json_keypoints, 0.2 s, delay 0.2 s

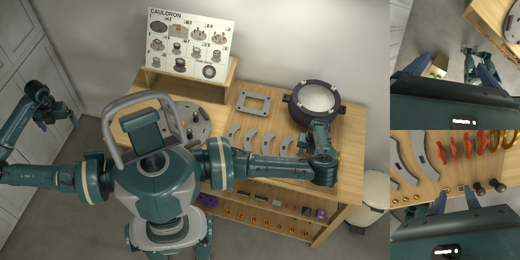R 203 -623 139, -1 1 -100, -39 -92 0, 43. L 299 364 403, 0 0 -100, 0 -100 0, 110. Base. Camera -483 -111 1469, 55 -3 -84, -10 -99 -4
{"right": {"points": [204.5, -624.2, 259.3, 215.4, -594.6, 139.3, 191.1, -652.3, 139.2]}, "left": {"points": [298.6, 363.7, 522.8, 298.7, 298.6, 402.8, 298.6, 428.6, 402.7]}, "base": [0.0, 0.0, 0.000]}

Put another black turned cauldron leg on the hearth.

{"right": {"points": [133.9, -668.1, 245.9, 144.6, -638.6, 125.9, 120.3, -696.3, 126.0]}}
